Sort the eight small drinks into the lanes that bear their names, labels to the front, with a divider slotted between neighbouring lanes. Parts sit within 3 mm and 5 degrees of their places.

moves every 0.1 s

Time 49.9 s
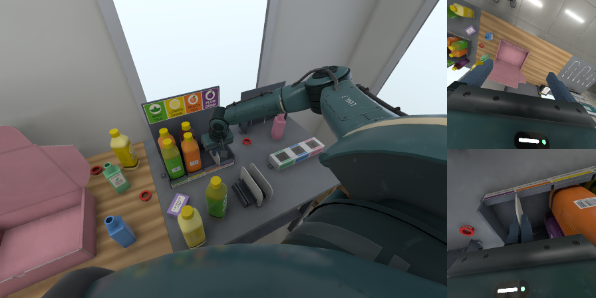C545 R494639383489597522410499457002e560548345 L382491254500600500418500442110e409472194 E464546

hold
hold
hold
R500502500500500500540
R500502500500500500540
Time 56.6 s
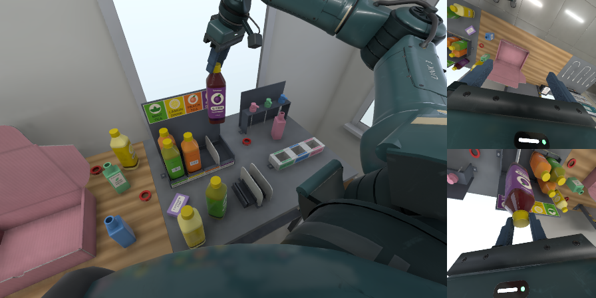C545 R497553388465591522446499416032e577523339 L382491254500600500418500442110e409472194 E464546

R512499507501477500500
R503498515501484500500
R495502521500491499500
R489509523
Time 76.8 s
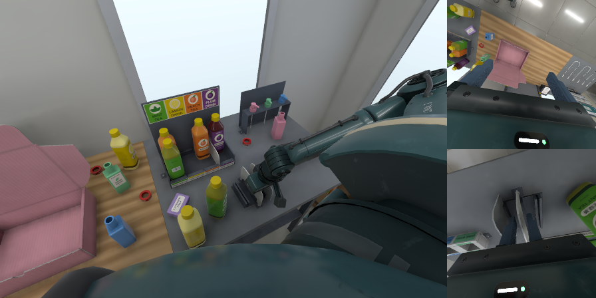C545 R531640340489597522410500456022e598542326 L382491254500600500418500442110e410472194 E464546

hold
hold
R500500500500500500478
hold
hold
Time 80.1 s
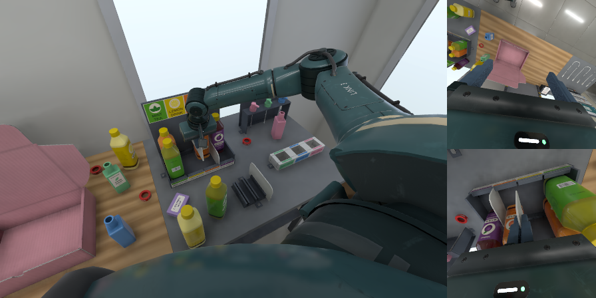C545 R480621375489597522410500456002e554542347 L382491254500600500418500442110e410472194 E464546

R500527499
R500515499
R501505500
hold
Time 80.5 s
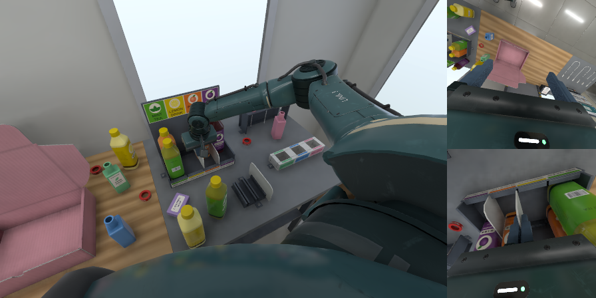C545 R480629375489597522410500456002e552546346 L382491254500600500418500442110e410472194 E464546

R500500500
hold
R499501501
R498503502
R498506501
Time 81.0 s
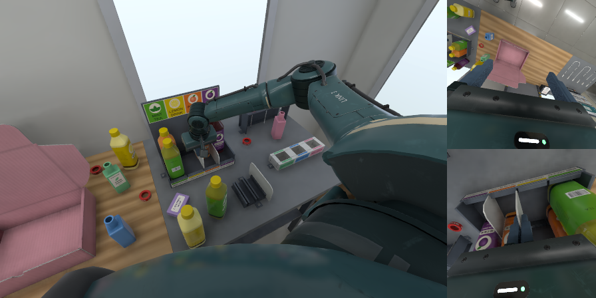C545 R480630375489597522410500456002e551546346 L382491254500600500418500442110e410472194 E464546

R499508501
R499509500
R500509499
R500510499
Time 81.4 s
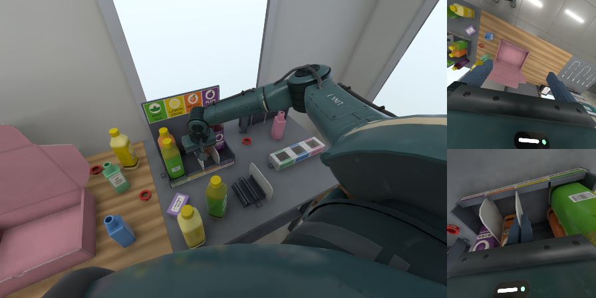C545 R479634375489597522410500456002e550548346 L382491254500600500418500442110e410472194 E464546

R500511500
R500510500
R500508500
R500504500
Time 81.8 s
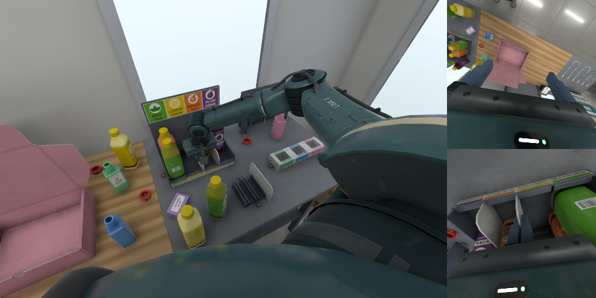C545 R479638376489597522410500456002e549551346 L382491254500600500418500442110e410472194 E464546

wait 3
R500501500500500500540
R500501500500500500540
R500501500500500500540
R500501500500500500540
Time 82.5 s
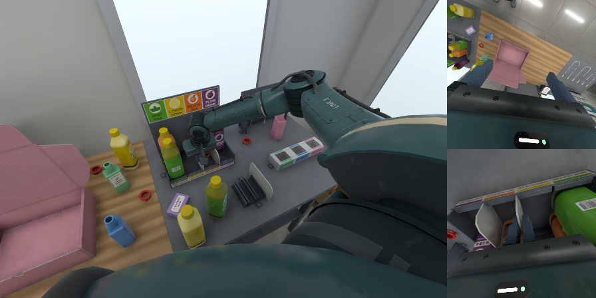C545 R479639376489597522410500456011e549551346 L382491254500600500418500442110e410472195 E464546

R500500500500500500540
R500500500500500500537
hold
hold
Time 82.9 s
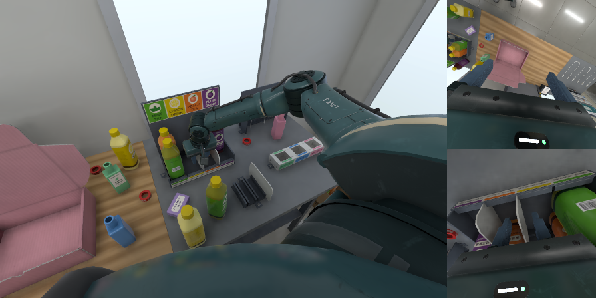C545 R479639376490597522410500456047e549551346 L382491254500600500418500442110e410472195 E464546

hold
hold
R500498500
R500490500
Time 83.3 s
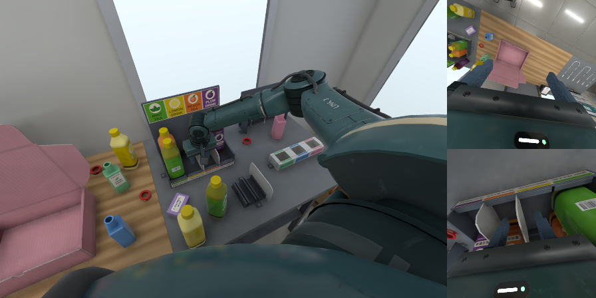C545 R479638375490597522410500456052e549551346 L382491254500600500418500442110e410472194 E464546

R500482500e505489501
R500478498500499500500e504485502
R500478493500497500500e508488501
R500480483500493500500e512491500
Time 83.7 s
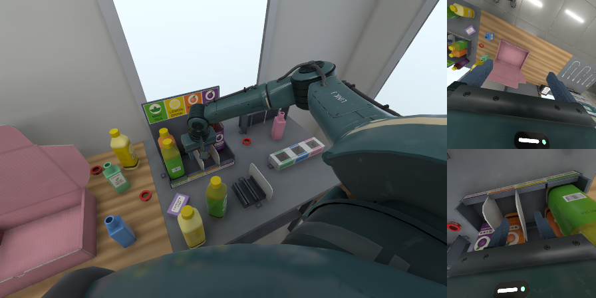C545 R479629373488597522412500453052e552547346 L382491254500600500418500442110e409472194 E464546

R500482473500488500500e512490500
R501480462500483500500e513487500
R501475453499479499500
R500473449499477499500
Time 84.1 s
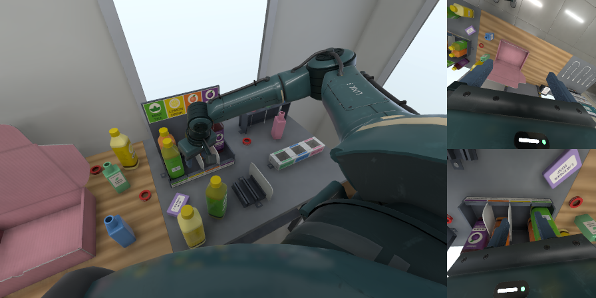C545 R479619355484597518428501431052e558540346 L382491254500600500418500442110e410472194 E464546

R501473448499477499500
R501472446499476499500
R501472447499477499500
R501472447499477499500e498486501
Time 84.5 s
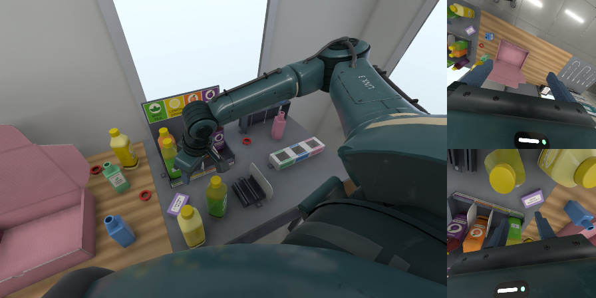C545 R480607331480597511457501410052e561536346 L382491254500600500418500442110e410472195 E464546

R501473447499477499500e491486501
R501476450499478500500e489487501
R501481456499480499500
R501491466499484499500
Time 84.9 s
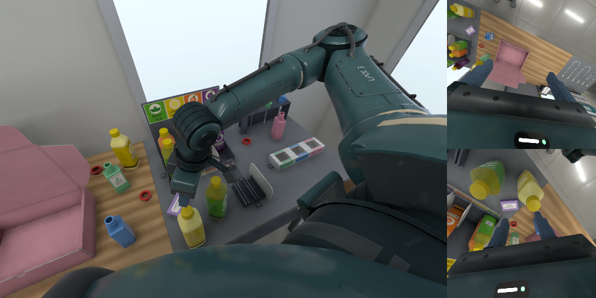C545 R480597311479598504488501401052e556530346 L382491254500600500418500442110e409472194 E464546

R500502476499490500500
R500510486499494500500
R500514494
R500510499
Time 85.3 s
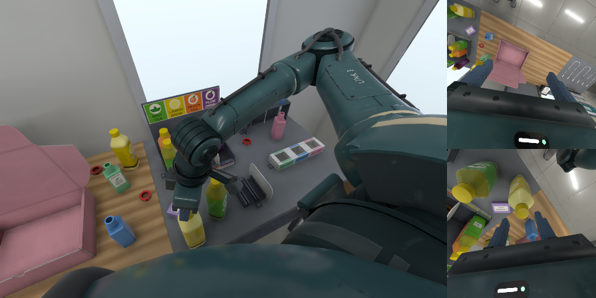C545 R480601306479598501495500400052e552532347 L382491254500600500418500442110e409472194 E464546

hold
hold
hold
R498508499
R496517499
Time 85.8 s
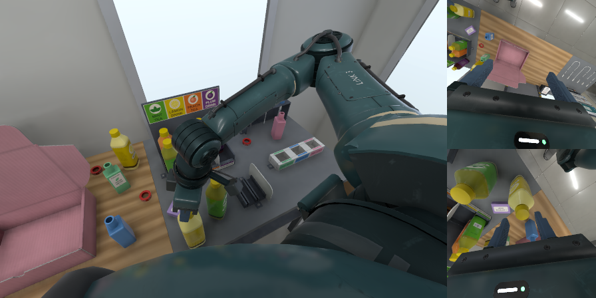C545 R480603306479598501495500400052e552534347 L382491254500600500418500442110e409472194 E464546

R497519499
R499516499
R501510499
hold
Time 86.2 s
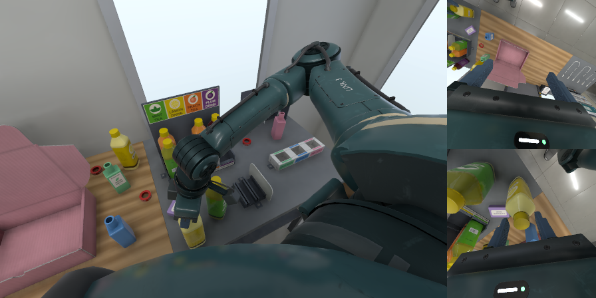C545 R479610305479598501495500400052e550538347 L382491254500600500418500442110e409472194 E464546

hold
hold
R500500500500500500460
R500500500500500500460
R500500500500500500460
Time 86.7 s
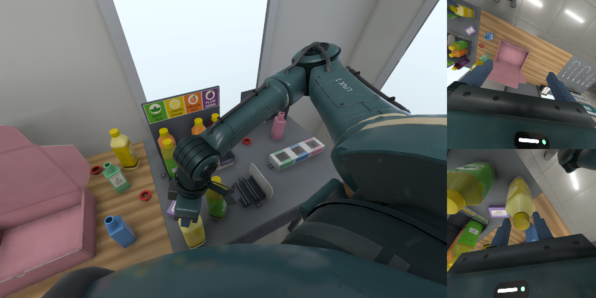C545 R479610305479598501495500400041e550538347 L382491254500600500418500442110e409472194 E464546

R500500500500500500460
hold
hold
R500495501
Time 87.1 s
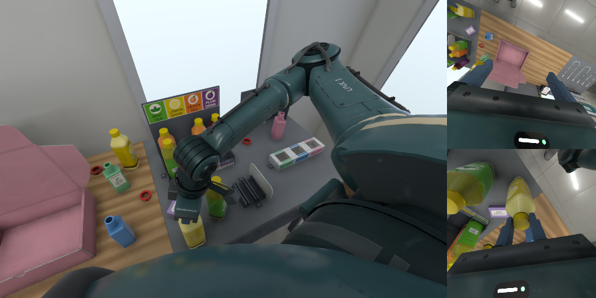C545 R479610305479598501495500400032e550538347 L382491254500600500418500442110e409472194 E464546

R499488501
R498482504500502500500e503488500
R499480509500506500500e505485499
R498479517501512501500
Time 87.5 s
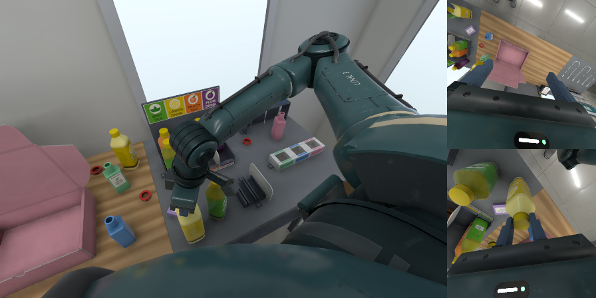C545 R479603308480598502488500401032e551534347 L382491254500600500418500442110e410472194 E464546

R496478524501517501500
R495475532500521500500
R495471538500526500500
R495468542501529500500
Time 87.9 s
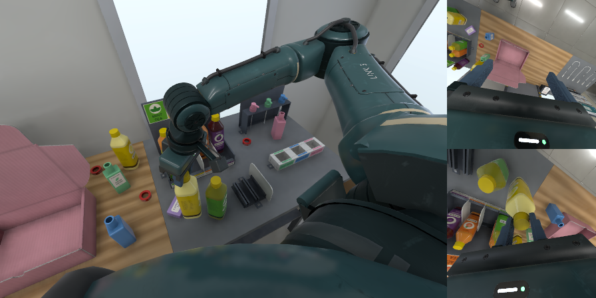C545 R477592323482598509455500411032e556529346 L382491254500600500418500442110e410472194 E464546

R495467542501528500500
R495465543501529501500e502483497
R495466542501529501500e498482497
R495466542501529500500
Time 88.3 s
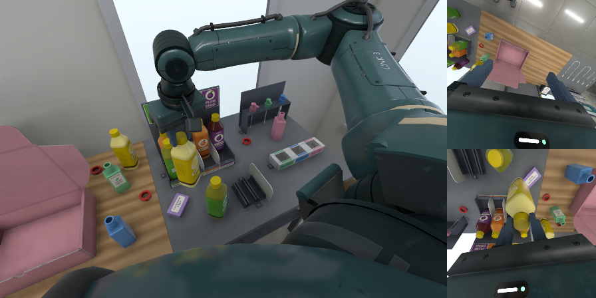C545 R475577342487598517421500439032e556522345 L382491254500600500418500442110e409472194 E464546

R495467541500529500500
R495467542500530500500
R495467541501529500500
R494468541502527501500
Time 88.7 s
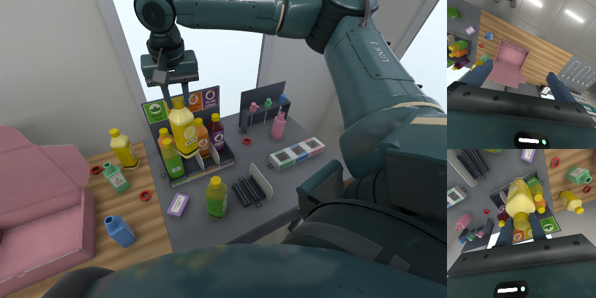C545 R474565358496598520403501475032e551517344 L382491254500600500418500442110e409472194 E464546

R493469542501525501500
R491476542501521500500e474490497
R488485540501513500500e472493497
R487497534501506500500e474500498
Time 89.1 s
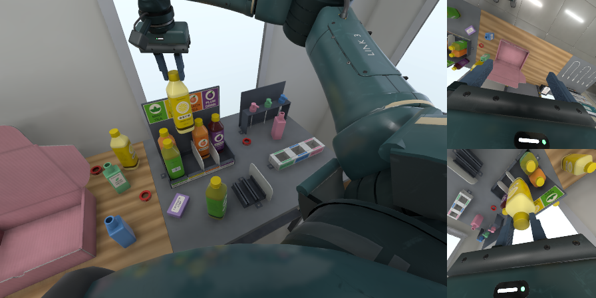C545 R469555378502598521400500507032e540513343 L382491254500600500418500442110e410472194 E464546

R488511527e479506499
R491527520e486513502
R494542513e494519504
R497549506e498521505
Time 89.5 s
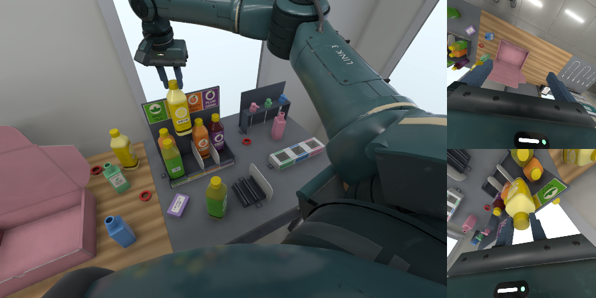C545 R466566386502598521400500507032e533518344 L382491255500600500418500442110e410472194 E464546

R499549501500500500500e501521504
R501538499e502516503
R501525499
R500512499
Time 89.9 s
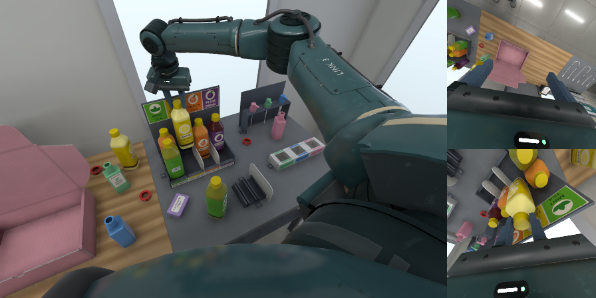C545 R466584386502598521400500508032e534526345 L382491254500600500418500442110e410472194 E464546

hold
R500499499
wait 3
R500498499
hold
hold
R499504500
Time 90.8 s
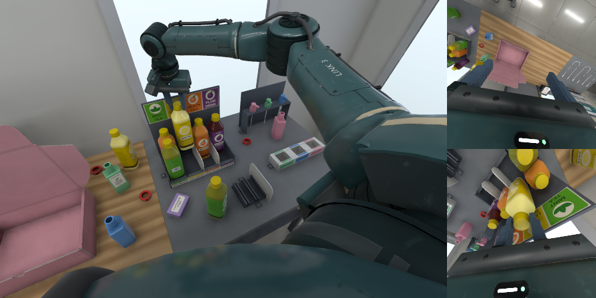C545 R465585386502598521400500507032e534526346 L382491254500600500418500442110e410472194 E464546

R498512501499499501500
R499521501
R500527500
R501531499
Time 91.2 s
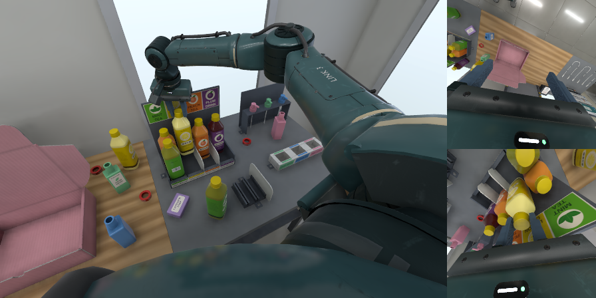C545 R465594387501598520400499507032e533531346 L382491254500600500418500442110e410472194 E464546

R500529499
R500522499e496509500
R500516500e498504499
R500510500
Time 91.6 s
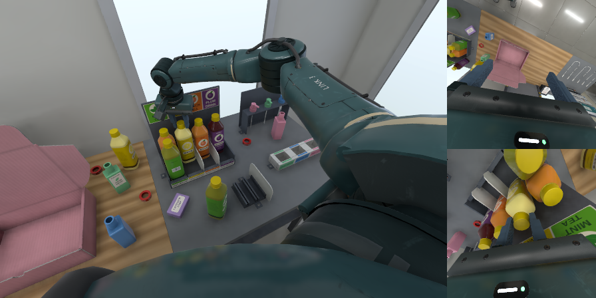C545 R465606387501598520400499507032e532536346 L382491254500600500418500442110e410472194 E464546

R500506499
hold
hold
hold
R500500500500500500520
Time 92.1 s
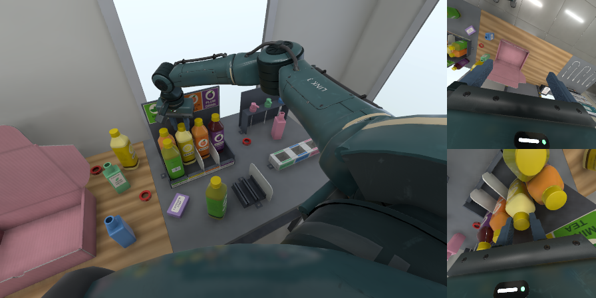C545 R465608386501598520400499507032e531537346 L382491254500600500418500442110e409472194 E464546

hold
hold
hold
hold
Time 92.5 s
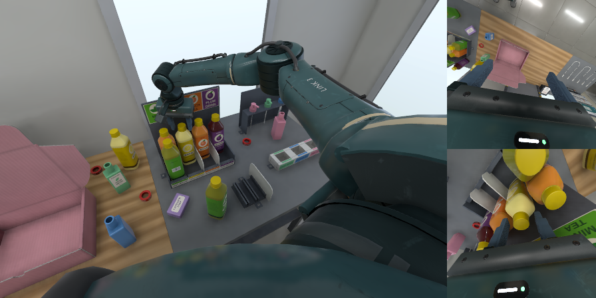C545 R465608387501598520400499507052e531537346 L382491254500600500418500442110e409472194 E464546

hold
R500496499
R500488500
R499479500500499500500
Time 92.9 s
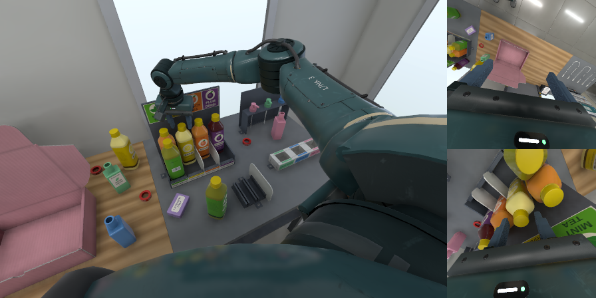C545 R465605387501598520400499507052e532536346 L382491254500600500418500442110e409472194 E464546

R498472499500498500500
R495474497500494500500
R490484495500489500500
R484496492500484500500
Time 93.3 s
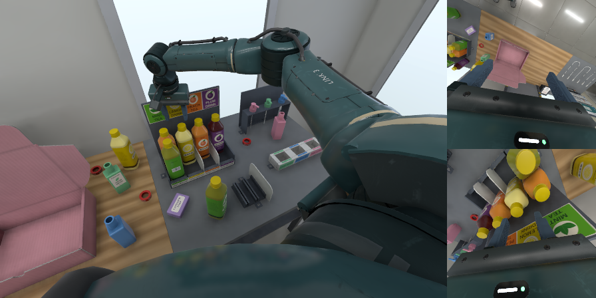C545 R462595385499598520400499497052e532532346 L382491254500600500418500442110e409472194 E464546

R479505490500480500500
R479509489501479499500e489502497
R481509489501480500500e489501498
R485506492500484500500
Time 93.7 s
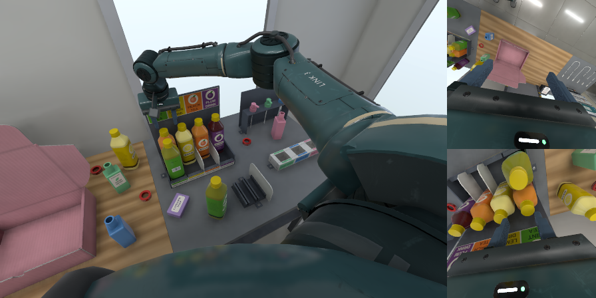C545 R453598381493598520406500467052e527533345 L382491254500600500418500442110e410472194 E464546

R490505495500489500500
R494503497500494500500
R497501498
hold
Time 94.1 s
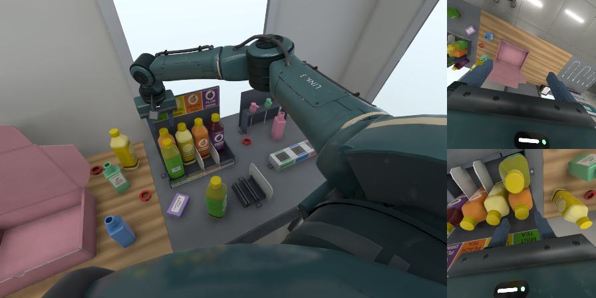C545 R450600379491598519410500457052e525534345 L382491254500600500418500442110e409472194 E464546

R500500500500500500500
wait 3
R500508501
R500517501
R499520501
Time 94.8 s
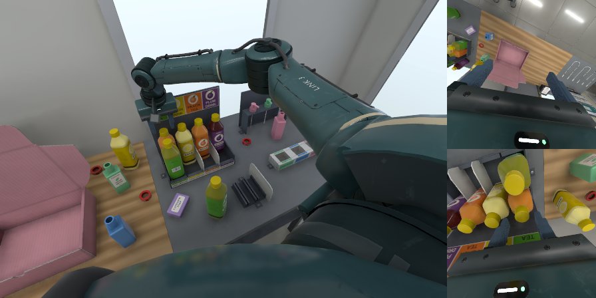C545 R450603379491598519410500457052e525536345 L382491254500600500418500442110e409472194 E464546

R499516501
R500510500
R500503500
hold
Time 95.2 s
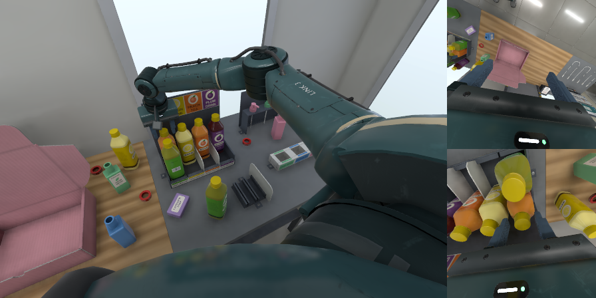C545 R450608380491598519410500457052e524539344 L382491254500600500418500442110e409472194 E464546

hold
R500500500500500500460
R500500500500500500460
R500500500500500500460
R500500500500500500460
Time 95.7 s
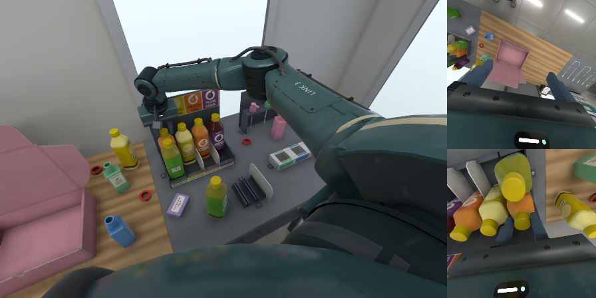C545 R450608380491598519410500457032e524539344 L382491254500600500418500442110e409472194 E464546

hold
hold
R500496500
R500488500
R499475501
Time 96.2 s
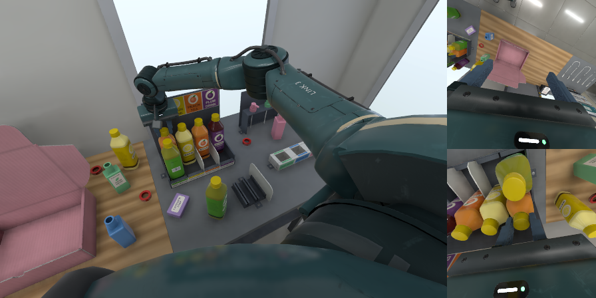C545 R450607379492598519410501457032e524538344 L382491254500600500418500442110e410472194 E464546

R499462500
R500451499e504474500
R500443500e503471499
R500441501e502473497
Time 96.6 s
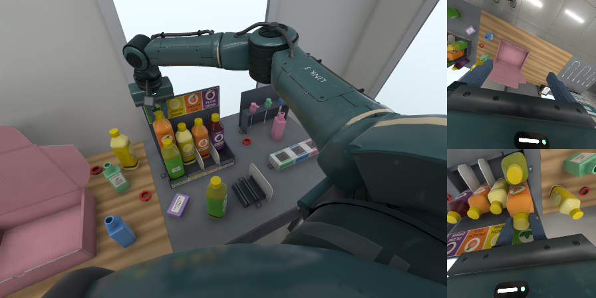C545 R450586380491598519410500457032e525528344 L382491255500600500418500442110e410472194 E464546

R500443500e499475496
R501443500e499475495
R503446500e501476494
R510458500e506482497
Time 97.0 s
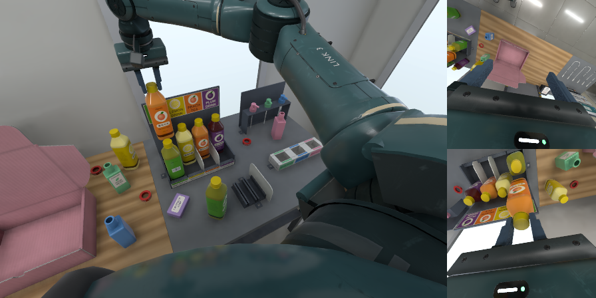C545 R451565380491598519410500457032e525518342 L382491255500600500418500442110e410472194 E464546

R520471499e519487501
R534483500500501500500e534493505
R547492500e548497506
R554497499500501500500e555501504
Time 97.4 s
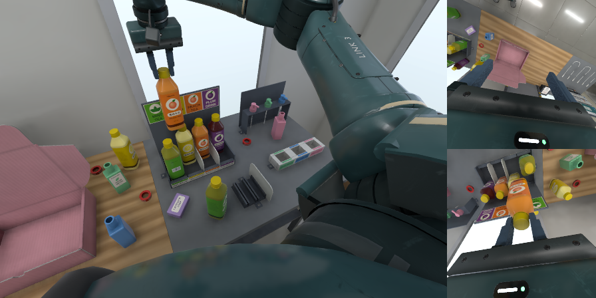C545 R462554379491598519410500457032e539514344 L382491254500600500418501442110e410472194 E464546

R554499498500502500500e553503501
R546505498e546505498
R534514499
R521527499
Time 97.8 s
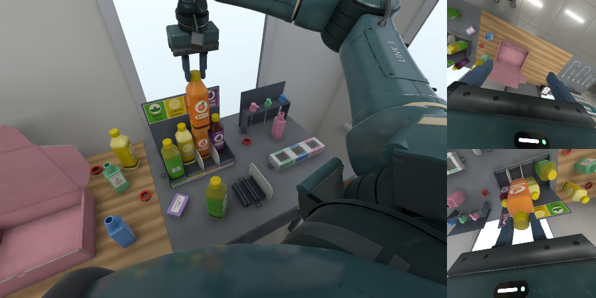C545 R485557379491598520409500459032e559517343 L382491254500600500418500442110e409472194 E464546

R510541500
R503547500
R501546499
R501536499e502510501
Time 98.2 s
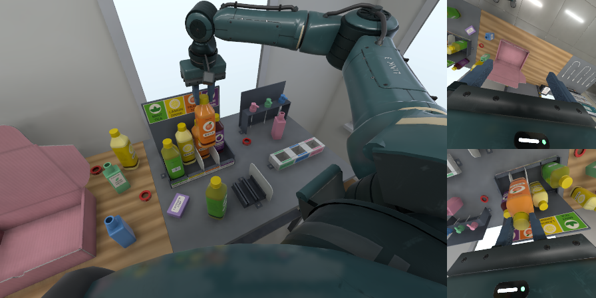C545 R488577379491598519409500459032e563525344 L382491254500600500418500442110e409472194 E464546

R500525499
R500512499
R500504499
hold
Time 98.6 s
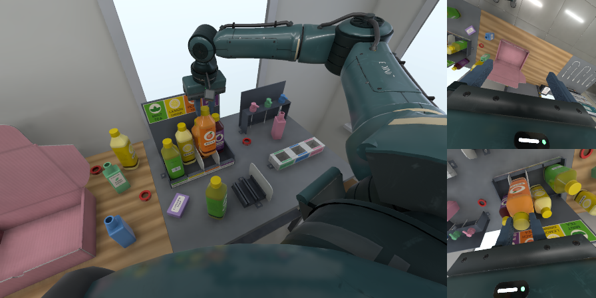C545 R488585378491598519409500459032e563527344 L382491254500600500418500442110e410472194 E464546

hold
hold
R497501502501501500500
R495507505
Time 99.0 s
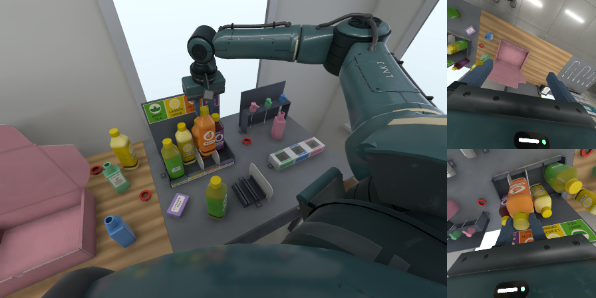C545 R487585379492598520409500460032e563527344 L382491254500600500418500442110e409472194 E464546

R497518504
R499526501500501500500
R501531499
R500531499
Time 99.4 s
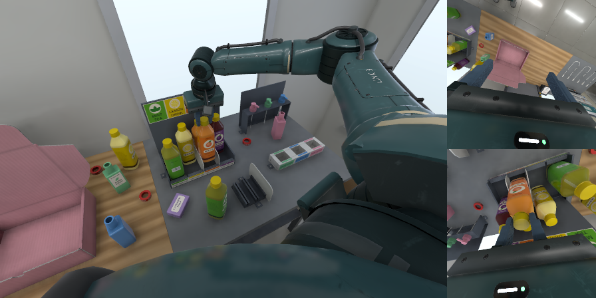C545 R486596380492598520408500461032e561532345 L382491254500600500418500442110e410472194 E464546

R500527499
R500519499
R501512499
R500507499e496500501
